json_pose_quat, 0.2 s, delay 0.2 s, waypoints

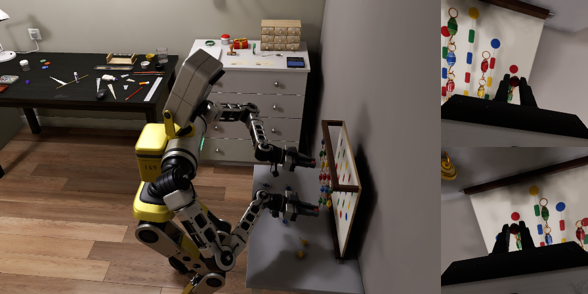R 548 -91 119, 98 -1 -21, 0 100 0, 21. L 546 117 182, 98 0 -21, 1 100 0, 21. Base. Camera 333 -1134 1205, -10 79 -61, 99 11 -3
{"right": {"position": [0.548, -0.091, 0.119], "rotation": [0.629, 0.000, 0.777, -0.003], "gripper": 0.021}, "left": {"position": [0.546, 0.117, 0.182], "rotation": [0.630, 0.002, 0.777, -0.001], "gripper": 0.021}, "base": [0.000, 0.000, 0.000]}

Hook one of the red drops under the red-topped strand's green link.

{"right": {"position": [0.569, -0.091, 0.118], "gripper": 0.016}, "left": {"rotation": [0.628, 0.005, 0.778, 0.002], "gripper": 0.016}}
